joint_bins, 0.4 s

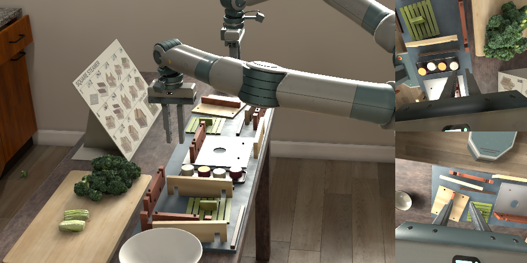R joints 118 41 -112 91 -70 87 -135, 643 -284 165, 0 0 -100, 0 100 0, 50. L joints 105 19 -104 62 107 -89 -49, 752 151 130, 0 0 -100, 100 0 0, 25. Torso joints 620. Base. Camera 302 1793 976, 20 -88 -44, -98 -20 -5

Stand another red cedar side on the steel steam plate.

128 128 128 128 128 128 128 99 125 147 124 112 124 127 95 51 128 128 128 128
